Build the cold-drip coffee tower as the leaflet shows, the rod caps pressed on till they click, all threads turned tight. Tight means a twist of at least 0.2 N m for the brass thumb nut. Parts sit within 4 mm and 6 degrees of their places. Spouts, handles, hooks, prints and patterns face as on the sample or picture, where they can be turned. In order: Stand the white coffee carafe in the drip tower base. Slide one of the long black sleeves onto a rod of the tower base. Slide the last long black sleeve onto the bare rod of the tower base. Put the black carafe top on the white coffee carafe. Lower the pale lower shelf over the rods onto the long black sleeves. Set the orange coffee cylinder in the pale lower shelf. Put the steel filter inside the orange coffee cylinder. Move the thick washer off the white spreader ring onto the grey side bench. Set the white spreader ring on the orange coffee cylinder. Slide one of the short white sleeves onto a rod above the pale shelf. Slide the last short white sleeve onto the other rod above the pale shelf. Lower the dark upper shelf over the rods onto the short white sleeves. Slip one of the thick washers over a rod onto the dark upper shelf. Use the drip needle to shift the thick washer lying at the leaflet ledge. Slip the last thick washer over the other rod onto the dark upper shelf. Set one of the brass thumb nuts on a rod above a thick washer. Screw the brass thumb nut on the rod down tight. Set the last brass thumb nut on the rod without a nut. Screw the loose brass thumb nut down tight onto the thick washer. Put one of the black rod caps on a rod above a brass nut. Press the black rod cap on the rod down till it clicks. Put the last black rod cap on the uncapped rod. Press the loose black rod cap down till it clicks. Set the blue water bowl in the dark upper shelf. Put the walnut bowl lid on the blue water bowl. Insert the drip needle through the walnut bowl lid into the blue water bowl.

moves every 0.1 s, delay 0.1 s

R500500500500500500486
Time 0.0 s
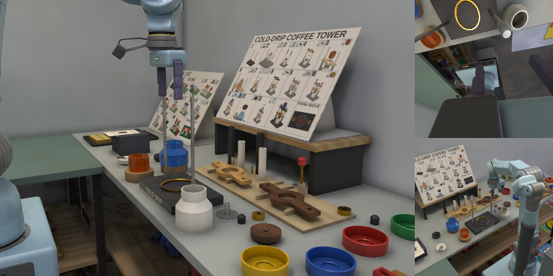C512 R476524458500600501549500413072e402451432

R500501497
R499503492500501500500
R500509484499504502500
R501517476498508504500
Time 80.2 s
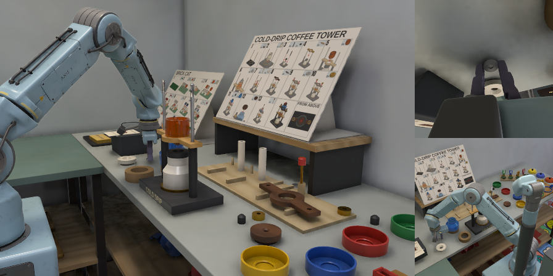C512 R452587555500600500521500402023e432487492

R500505499
R500502499
hold
hold
R500500501500500500540
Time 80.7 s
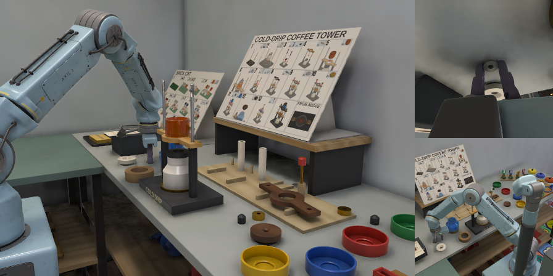C512 R452589554500600500521500402023e433488493

R500500501500500500540
R500500500500500500540
R500500500500500500532
hold
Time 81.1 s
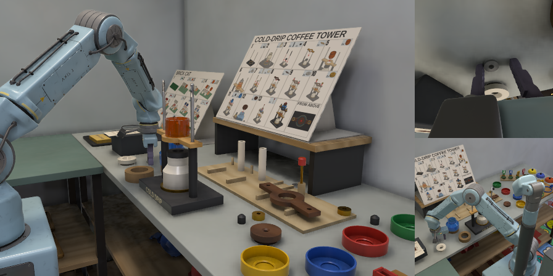C512 R452589554500600500521500402049e433489493

hold
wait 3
R499500501
R499497501
R500491501
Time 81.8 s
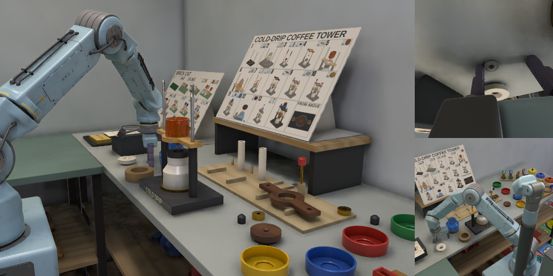C512 R452589555500600500521500402067e433489493

R500484500500501500500
R498477500500502500500
R490475501500506500500
R478477502500511500500
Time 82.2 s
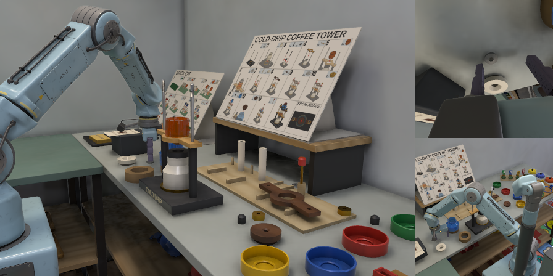C512 R451581555500600500518500402067e429484490

R469486503500514500500
R466497503500514500500
R472504503500512500500
R482506502500508500500
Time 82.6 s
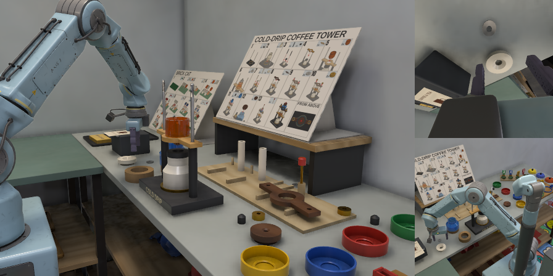C512 R438577556500600500499500400067e421480491

R491504502500504500500
R496502501
hold
hold
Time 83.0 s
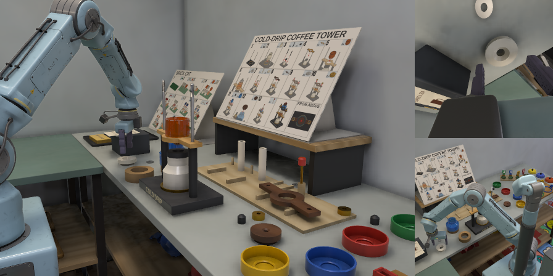C512 R434578557500600500493500400067e419480492

R500506500
R500513500500501501500
R500518500
R500518499
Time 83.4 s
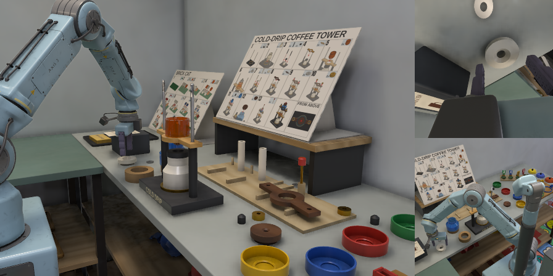C512 R434581557500600500492500400067e420481493

R500514498
R500509497
R500504498
Re503501498
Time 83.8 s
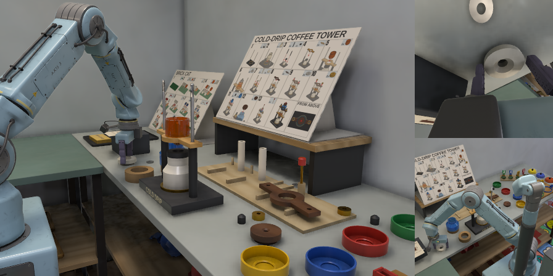C512 R434587556499600500492500400067e421484495

hold
hold
R500499500500500500487
R500500500
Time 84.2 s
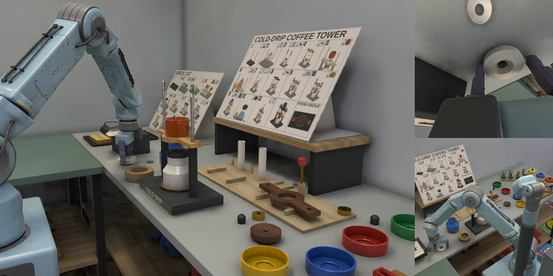C512 R434587556499600500492500400067e421484495

hold
hold
hold
R500500500500500500492
